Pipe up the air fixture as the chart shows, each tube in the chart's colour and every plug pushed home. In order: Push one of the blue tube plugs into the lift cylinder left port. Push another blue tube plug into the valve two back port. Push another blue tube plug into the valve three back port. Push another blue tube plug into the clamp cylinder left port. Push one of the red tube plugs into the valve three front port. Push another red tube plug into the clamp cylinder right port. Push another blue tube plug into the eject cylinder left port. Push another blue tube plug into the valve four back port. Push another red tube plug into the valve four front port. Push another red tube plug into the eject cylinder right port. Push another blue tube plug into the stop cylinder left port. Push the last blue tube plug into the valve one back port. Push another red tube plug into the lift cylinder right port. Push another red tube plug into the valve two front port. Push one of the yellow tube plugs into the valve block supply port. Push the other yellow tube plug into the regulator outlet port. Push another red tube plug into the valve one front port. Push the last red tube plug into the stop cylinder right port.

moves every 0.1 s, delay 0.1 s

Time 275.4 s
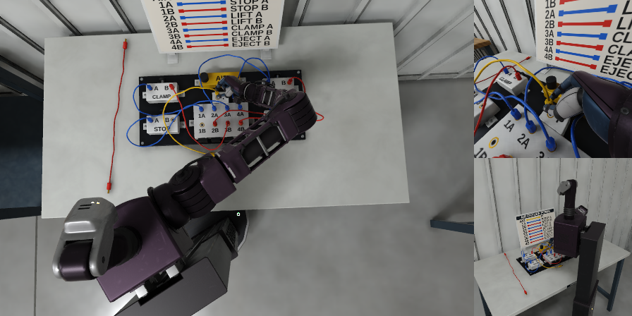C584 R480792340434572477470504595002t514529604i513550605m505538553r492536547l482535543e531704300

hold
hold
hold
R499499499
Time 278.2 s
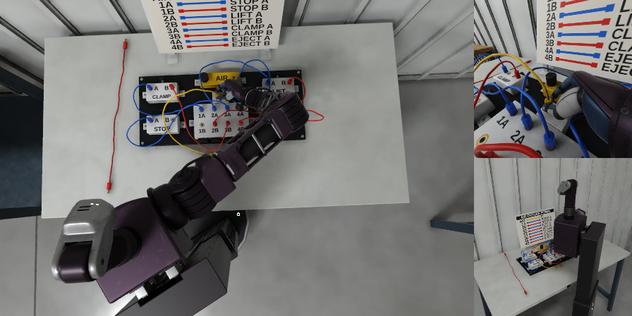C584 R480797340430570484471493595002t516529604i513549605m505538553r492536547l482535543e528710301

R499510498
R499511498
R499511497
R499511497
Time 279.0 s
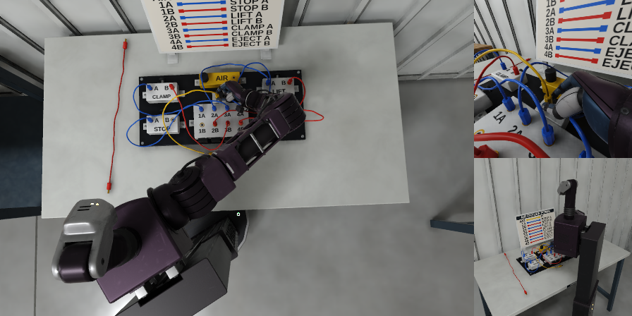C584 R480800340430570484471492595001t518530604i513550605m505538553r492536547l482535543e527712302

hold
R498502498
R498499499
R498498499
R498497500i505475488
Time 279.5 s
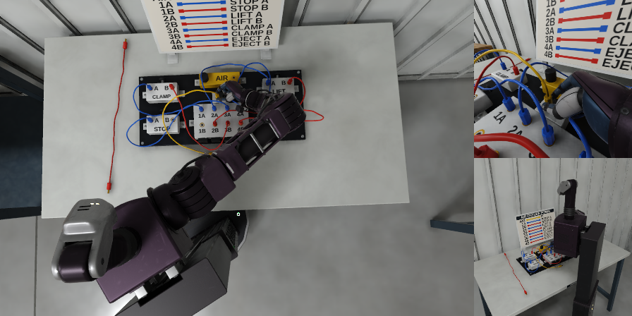C584 R480800340431570484470493595001t518530604i513550605m505538553r492536547l482535543e527712302

Rt497516494i503482492m500500502r500500501l500500501
Rt496502499i501496498m500499503r500498505l500499502
Rt496493501i500507500m500499508l501498506
Rt496491500i500508500m500499505r500499506l500499504
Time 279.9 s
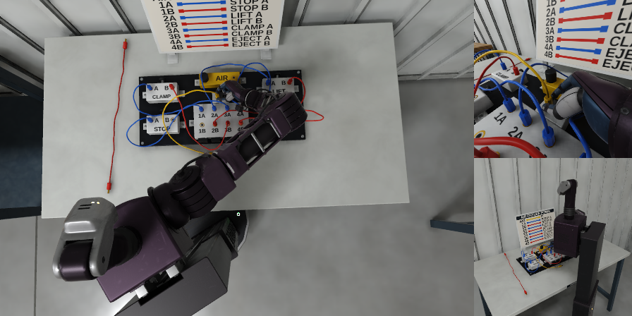C584 R480800340431570483470493595003t516528604i513551605m505537555r492535550l482535545e527711302

Rt496492500i499508500
Rt499496500i500503500m500500502r500499502l500500501
Rt500499500r500500501l500500501
Ri500499500m500500502r500500501
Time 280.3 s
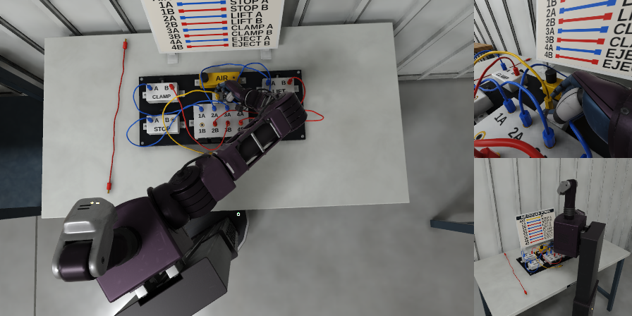C584 R480799340431570483470493595014t512520604i513558605m505536561r492534555l482534549e527711302

Rt500501500m500500502l500500501
hold
hold
Rm500501500
hold
R498499499
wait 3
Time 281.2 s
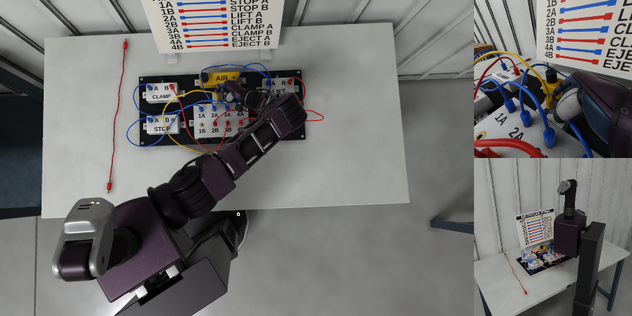C584 R480799340431570483470493595014t512521604i513558605m506537562r492534555l482534549e527711302

R505492501
R510482502
R513470502
R512461502
R511449502l501499500
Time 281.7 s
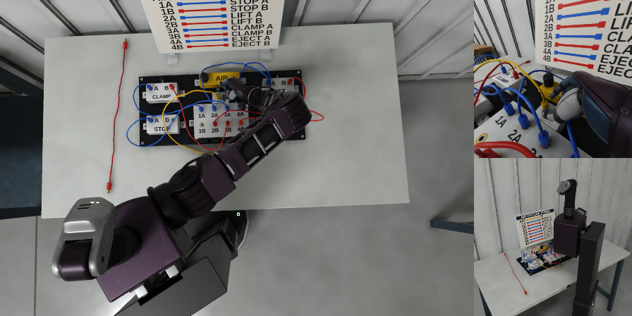C584 R483792341431570483470493595014t512521604i513558605m506537562r492534555l482534549e532703299

R509441502
R507438501l500499501
R505441500
R502453500
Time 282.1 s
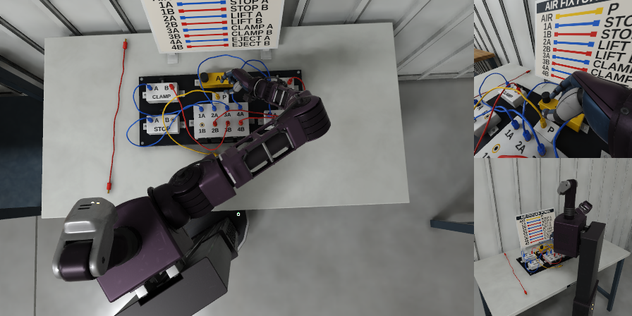C584 R487770341431571484471493595014t512521604i513558605m506537562r492534556l482533550e539687290

R500467500
R499483501
hold
R499499500
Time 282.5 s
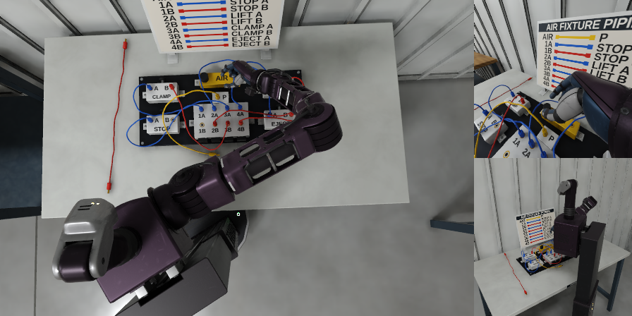C584 R488759341431570483470493595014t512521604i513558605m506537562r492534556l482532550e540681286

hold
hold
hold
B496494500
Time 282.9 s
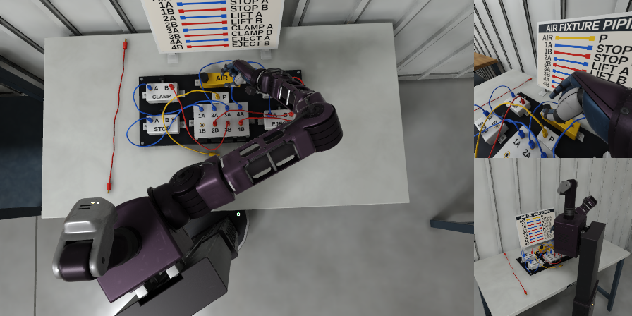C584 R488759341431570483470493595014t512521604i513558605m506537562r492534556l482532550e540681286

B488482500
B480470500
B476465500
B477467500
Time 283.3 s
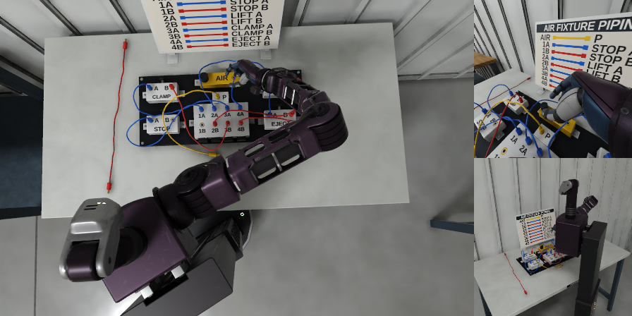C584 R497759341431570483470494595014t512521604i513558605m506537562r492534556l482532550e552681286

B484476501
B493489501
hold
hold
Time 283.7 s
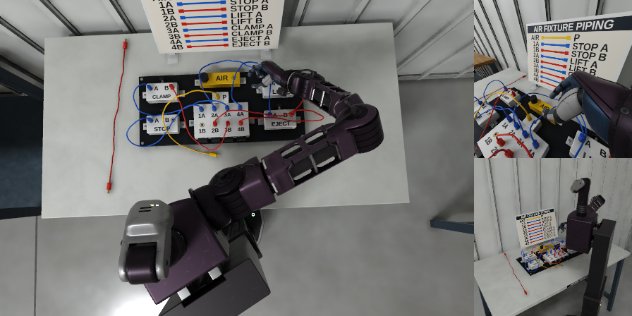C584 R508759341431570483470493595014t512521604i513558605m506537562r492534556l482532550e560681286

hold
hold
hold
hold
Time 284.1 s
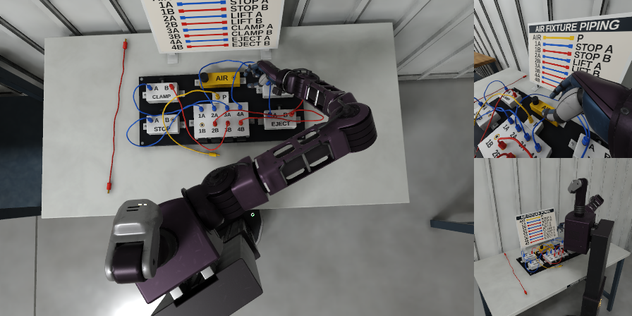C584 R507759341431570483470493595014t512521604i513558605m506537562r492534556l482532550e560681286

hold
R495499492
R493500484
R490500473
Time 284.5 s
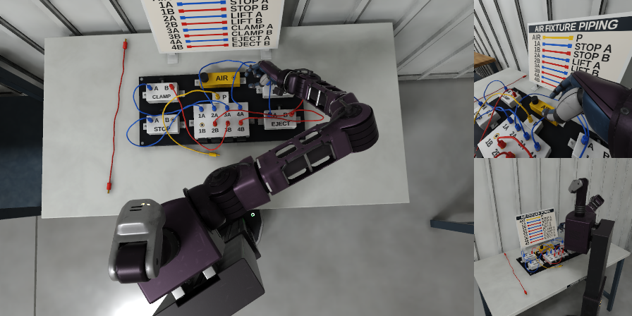C584 R506759339431570483470493595014t512521604i513558605m506537562r492534556l482532550e560680285

R488500468
R488500470
R490500478
R494500488
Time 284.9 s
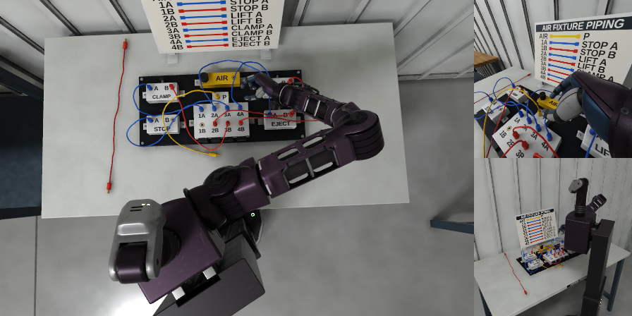C584 R503759329431570484470493595014t512521604i513558605m506537562r492534556l482532550e562679280

hold
hold
hold
B499501502
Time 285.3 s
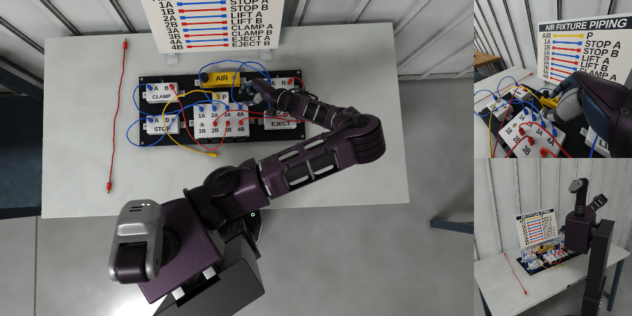C584 R502759327431570483470493595014t512521604i513558605m506537562r492534556l482532550e562678279

B495503510
B490506522
R498499498 B484510534
B478513546
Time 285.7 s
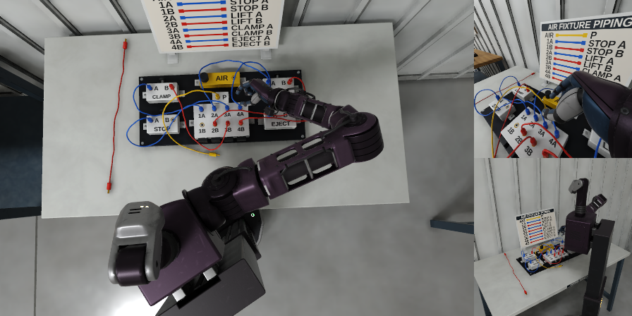C584 R497759325431570480466493594014t512521604i513558605m506537562r492534556l482532550e559678280

B473516556
B469518564
B465520571
B462521576
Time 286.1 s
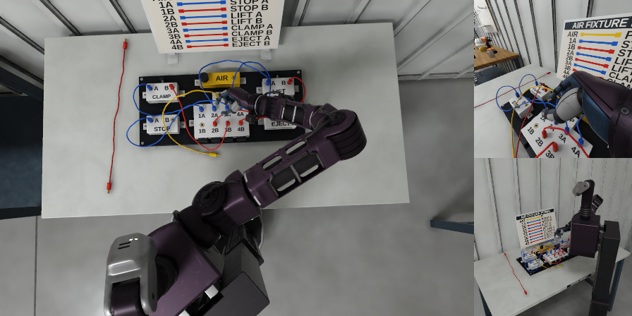C584 R479759315436570469451493587014t512521604i513558605m506537562r492534556l482532550e547678281

B460522581
B460522582
B460522582
B460522581
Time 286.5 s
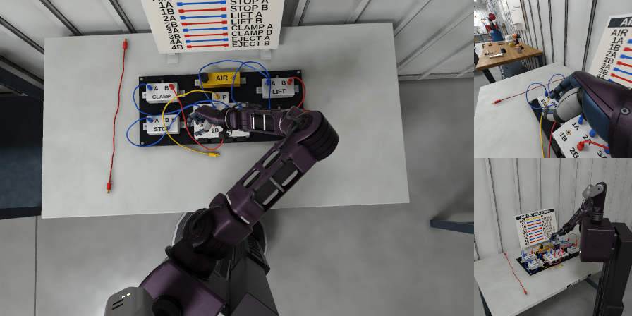C584 R458759297444570456433493574014t512521604i513558605m506537562r492534556l482532550e531678280

B462521578
B465520572
B468518565
B472516557
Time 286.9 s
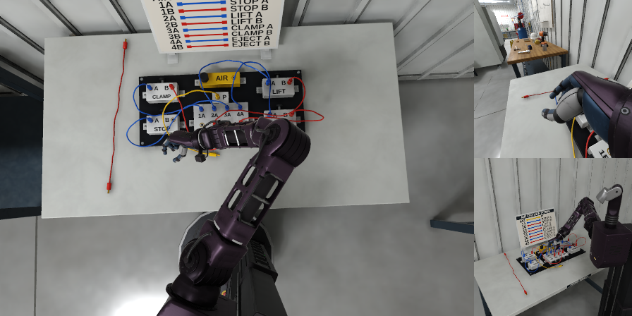C584 R442759276455570445418493557014t512521604i513558605m506537562r492534556l482532550e518678275

B477513547
B483510536
B489507524
B495504513
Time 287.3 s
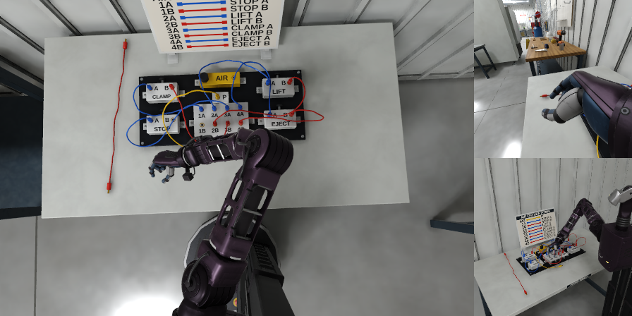C584 R435759262463570439412493547014t512521604i513558605m506537562r492534556l482532550e511679272

hold
hold
hold
hold
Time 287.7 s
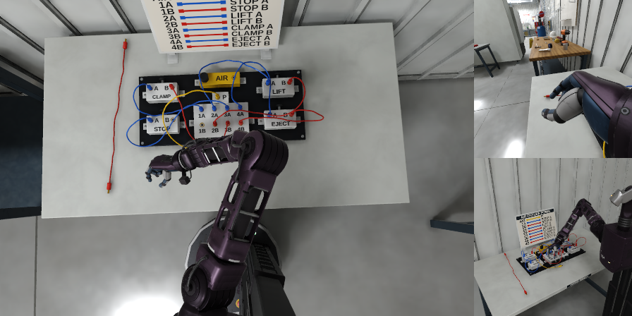C584 R434759261464570439411493545014t512521604i513558605m506537562r492534556l482532550e510678271

hold
hold
R499504499e499504500
R499511499e500511500
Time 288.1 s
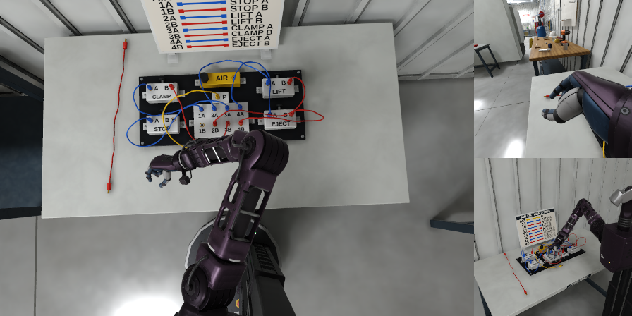C584 R434759261463570439411493545014t512521604i513558605m506537562r492534556l482532550e510679271

R499518499e500518500
R499523499e499523500
R500529499e498528501
R499532499e498531502
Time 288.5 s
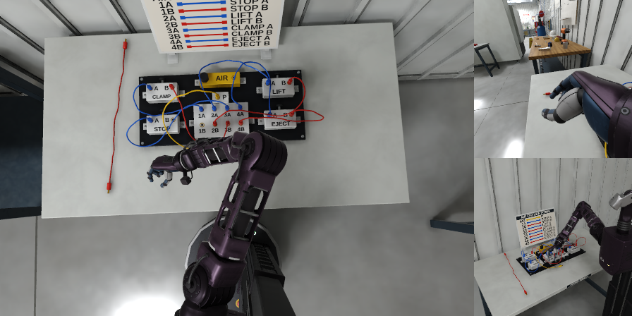C584 R434766261464570439411493545014t512521604i513558605m506537562r492534556l482532550e510687272

R499528499e498527501
R499524499e499524501
R500520499e500520500
R499519499e500519500
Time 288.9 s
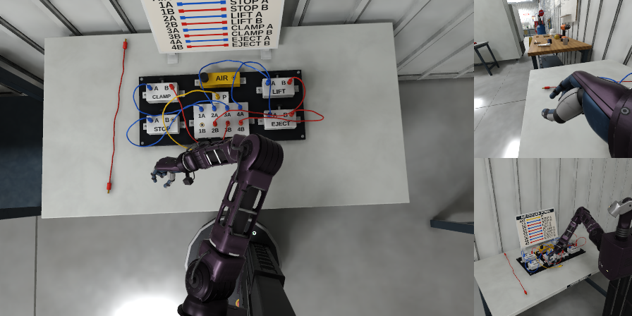C584 R434777261464570439411493545014t512521604i513558605m506537562r492534556l482532550e510697272

R499520499e499521500
R499524499e499524500
R500525499e500525500
R500525499e500525500
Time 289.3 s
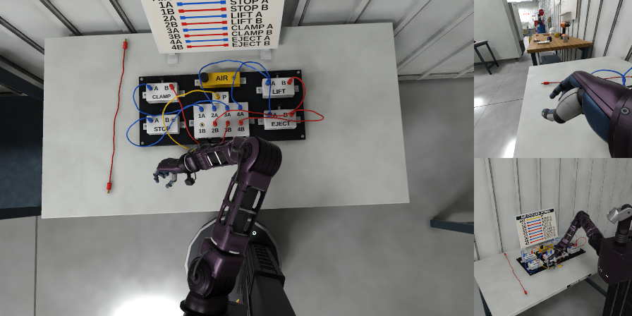C584 R434785261463570439411493545014t512521604i513558605m506537562r492534556l482532550e510705272

R499525499e500525500
R499525498e500525500
R499524498e500525500
R500519499e502521499
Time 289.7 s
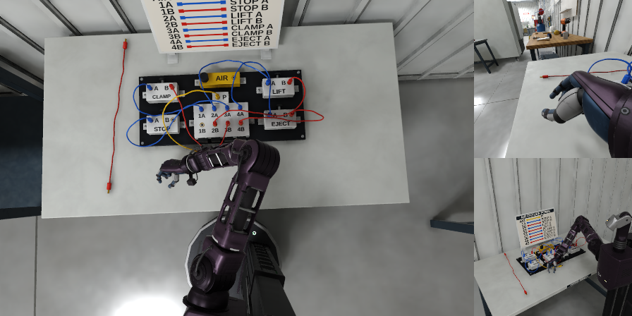C584 R434795261463570439411493545014t512521604i513558605m506537562r492534556l482532550e510715272

R500512499e501514499
Re501507499
R499502499
hold
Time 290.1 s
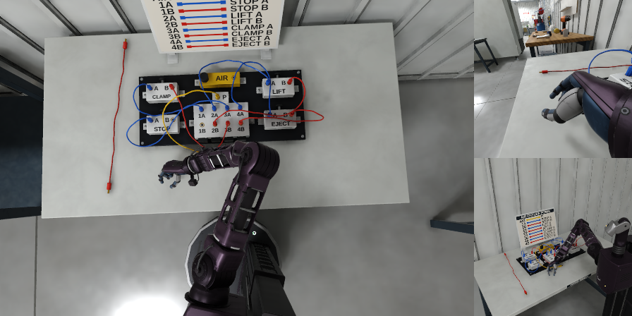C584 R434799261463570439411493545014t512521604i513558605m506537562r492534556l482532550e511719271

hold
hold
R500499499500500499500
R503494501502503495500
R506488504505507490500
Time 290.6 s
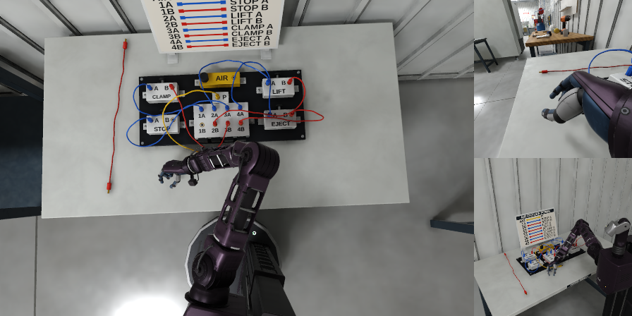C584 R434799261464570439411494545014t512521604i513558605m506537562r492534556l482532550e511718271

R511478508509512484500
R515472512511515478500
R519468515513518474500
R520468517514519472500
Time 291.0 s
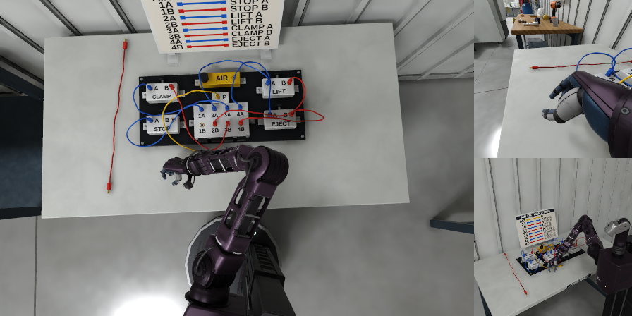C584 R440791266473584453420508559014t512521604i513558605m506537562r492534556l482532550e515702264

R521468519515520471500
R521469519515520470500
R521470520514520470500e462450476
R521473520514520471500e467465482
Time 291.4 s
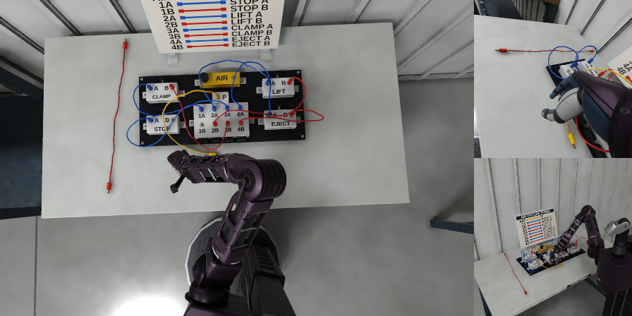C584 R449779274499597475444520581014t512521604i513558605m506537562r492534556l482532550e504680255

R524479522514520471500e468478489
R525489523514520471500e460488499
R522508522515520470500e446503514
R516526518515520470500e434522529
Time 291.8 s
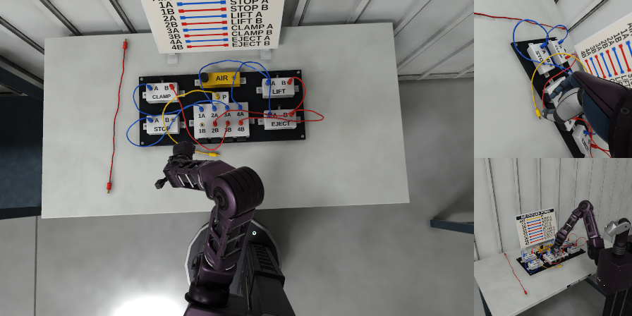C584 R459772282531594488476520595014t512521604i513558605m506537562r492534556l482532550e489674253

R511540513515520470500e428542537
R508545510514519472500e428554535
R509549505511514479500e434555524
R511549503507509487500e452552517
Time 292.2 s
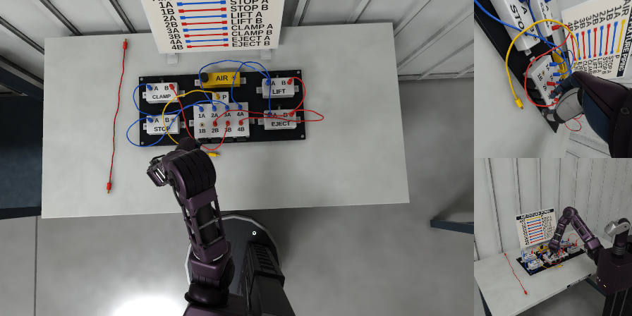C584 R464786288562578492506505600014t512521604i513558605m506537562r492534556l482532550e463691266

R511542500503504494500e473542512
R509531499
R505516499
hold
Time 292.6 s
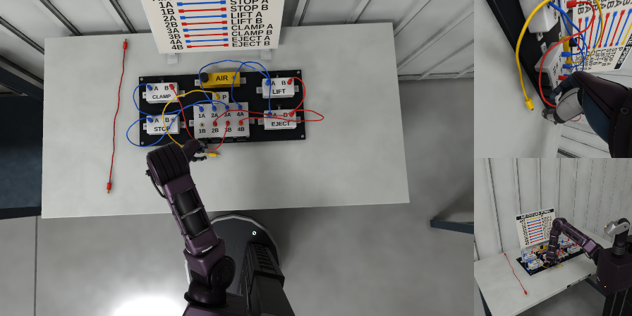C584 R468801288568573491512500599014t512521604i513558605m506537562r492534556l482532550e455704269

hold
hold
hold
R503507498500500498500
R506514497500500497500
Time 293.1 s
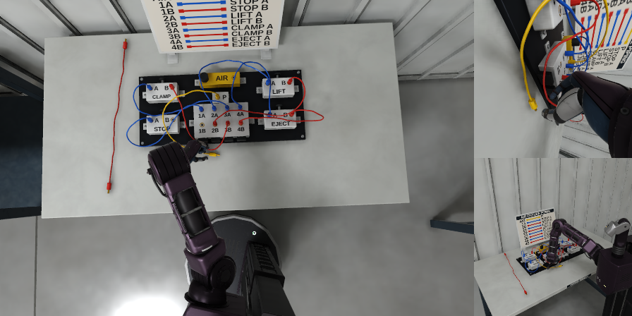C584 R468802288567573492512500599014t512521604i513558605m506537562r492534556l482532550e455704269

R507519497500500496500
R506518498500500496500
R505515497
R503511497
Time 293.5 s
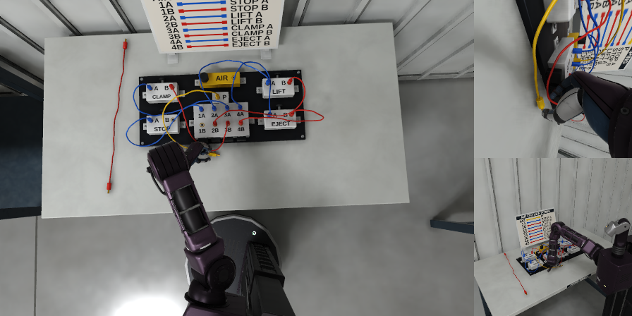C584 R471808288571570491512500599014t512521604i513558605m506537562r492534556l482532550e453712271

R500508495
R499507493
R499504491
R499501490
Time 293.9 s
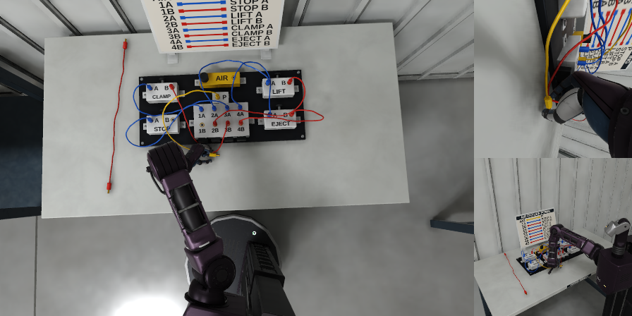C584 R471812286571569492512500599014t512521604i513558605m506537562r492534556l482532550e452715271

R499495494
R500491499i500498500
R501492502
Ri500498500
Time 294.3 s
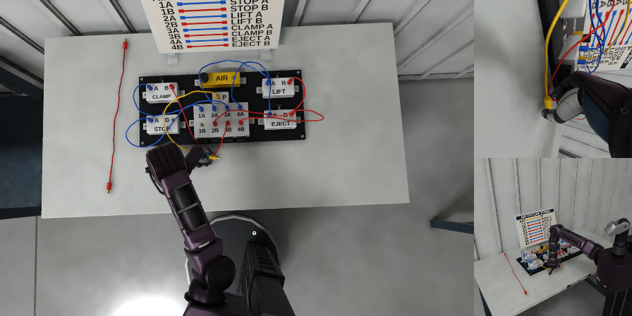C584 R471810285571570492512500599014t512521604i512558605m506537562r492534556l482532550e452713271

hold
hold
R495493500
R490485500
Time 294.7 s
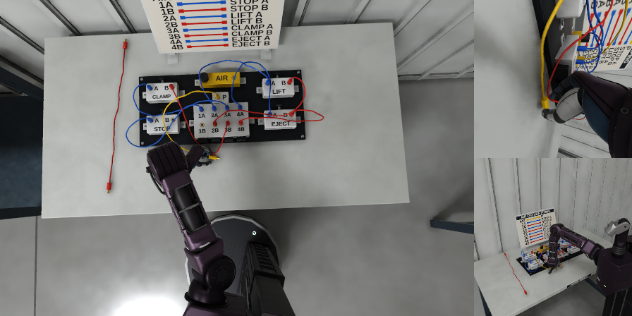C584 R470809285571570491512500599014t512521604i513557605m506537562r492534556l482532550e452712271

R485475501e494478491
R485469500e487470484
R490467500i500501500e491468484
R497472499
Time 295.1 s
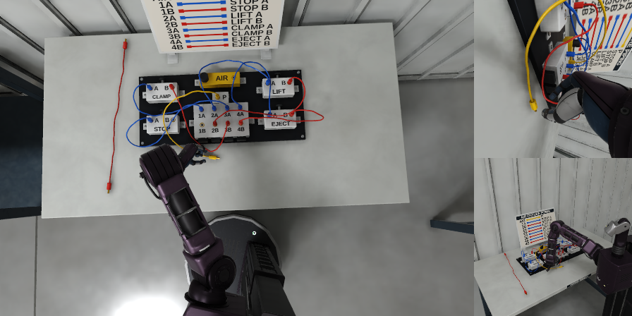C584 R465799286571570492512500599013t512521604i513557605m506537562r492534556l482532550e449702266

R506496498
R511521498
R510531499
R506525499
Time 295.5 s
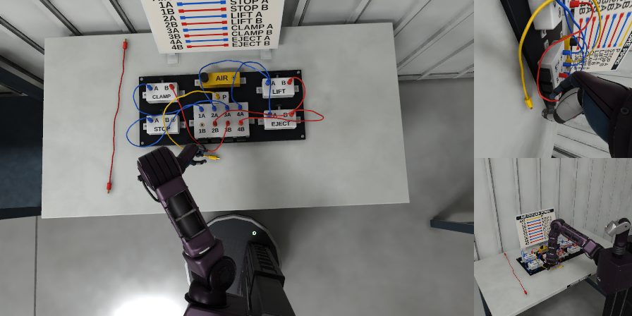C584 R468802285571569491512500599014t512521604i513558605m506537562r492534556l482532550e449705267

R503513498
hold
hold
hold
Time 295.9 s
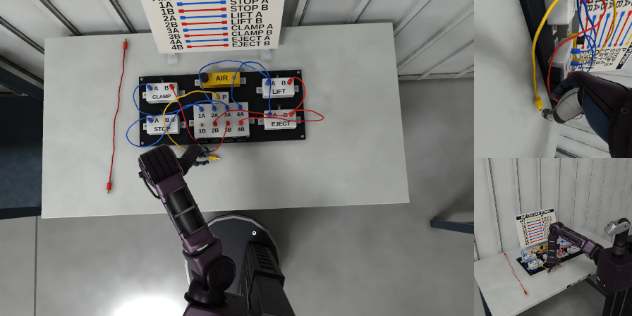C584 R469805285571570491512500599014t512521604i513558605m506537562r492534556l482532550e449708268

hold
R502505501500501500500
R505510501500502500500
R506513502500503500500
R506512501
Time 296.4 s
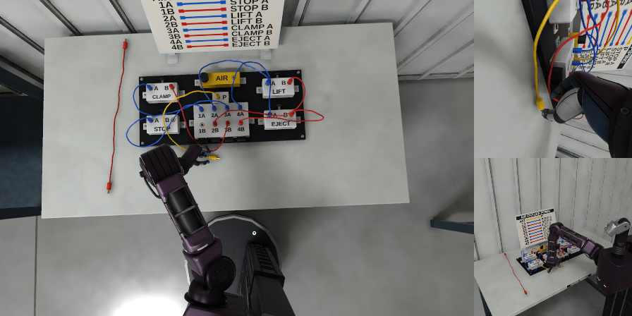C584 R470808286571569490514500599014t512521604i513558605m506537562r492534556l482532550e449711269

R504511500
R503509499
R501506499
hold
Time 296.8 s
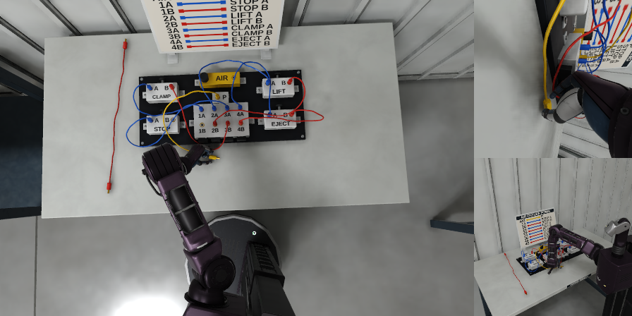C584 R471812286571569489515500599014t512521604i513558605m506537562r492534556l482532550e449715270

hold
hold
Rt500505500i500494500
hold
Ri501494500
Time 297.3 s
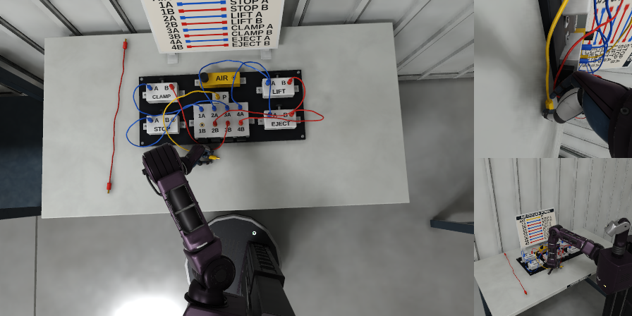C584 R471812286571570489515500599011t512523604i512556606m506537562r492534556l482532550e449715270

Rt501504500i501493500
Rt501504500i501493500
Rt500504500i501492499
Rt500501500i501494499
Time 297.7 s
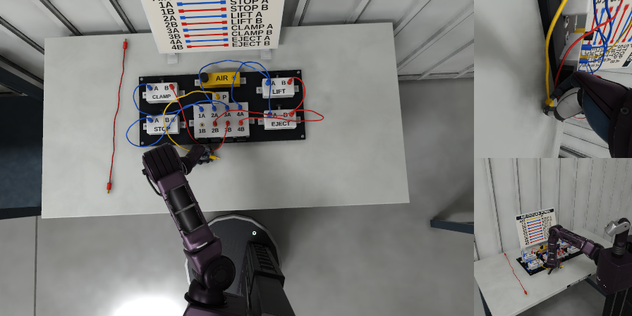C584 R471812286571569489515500599004t513527605i513552607m506537562r492534556l482532550e449715270

Rt501508497i502488496m500500499r500500499l501500499
Rt501515495i503482493m500500497r500500497l501500498
Rt502518494i504479492
Rm500500497l501500498
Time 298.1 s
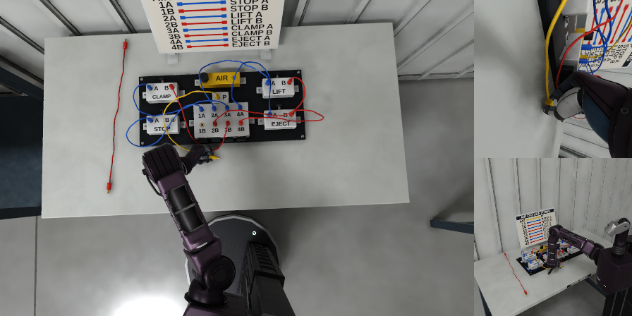C584 R471812286571569489515500599003t512528604i513549606m506537560r492534554l482533549e449715270

Rm500500497r500500498l501500498
Rr500500498
Rm500500497r500500498l500500498
hold
Ri504480492m500500498r500500498l500500498
Rm500500498r500500498 B499499502
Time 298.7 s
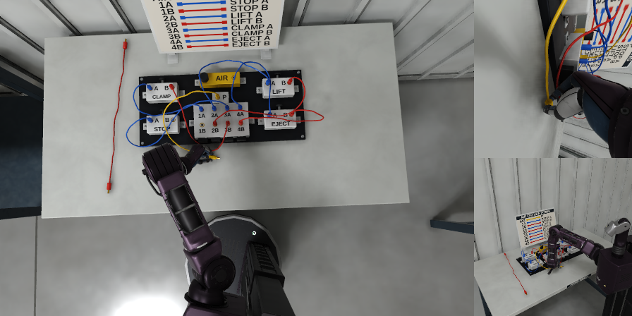C584 R471812286571569489515500599002t512528605i513549606m506537555r492534550l482533545e449715270

B497497503
hold
Rm500501498r500501499l500501499
hold
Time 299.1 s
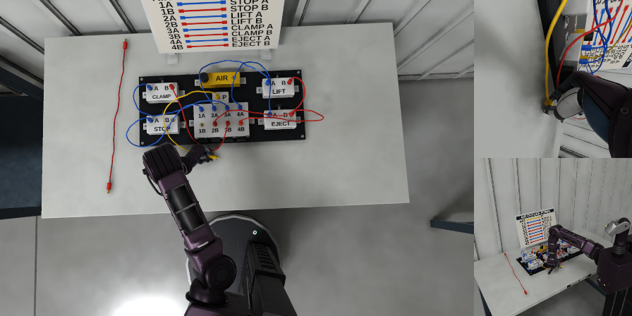C584 R472812287571570490514500599003t512527605i513548606m506538553r492534549l482533544e449715270

hold
R500489501501501504500t502522492i504478490r499501499l500501499
R501477503503501508500t503526489i505473487
R503459505505502515500t503524491i505476489e530452496
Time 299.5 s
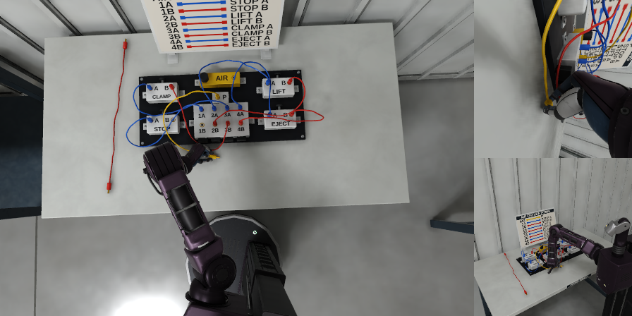C584 R471809287568573490515499599003t512528605i514548606m506538552r491535548l482534543e453710271

R505447505507503519500t503526489i504474487r500501499l500501500e536438488
R506438506508504523500t503527488i505472486e543429477
R507434507509504524500e547429467
R508434510508505524500e562437463
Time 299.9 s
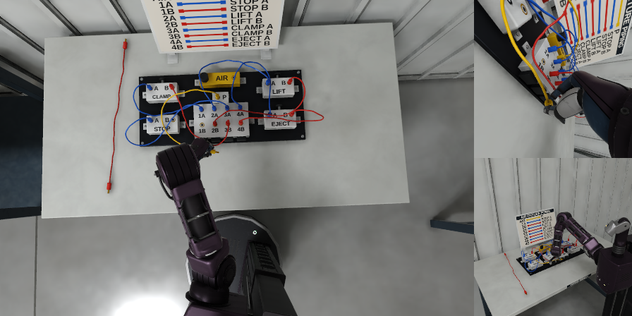C584 R472788290544590496520495598003t511528605i514548606m506538552r491536547l482535543e468685263

R508437513508505524500e579454464
R511446525508504524500e591478471
R516456538509504524500e592500478
R520472551509504525500t506525490i505474487e585522490
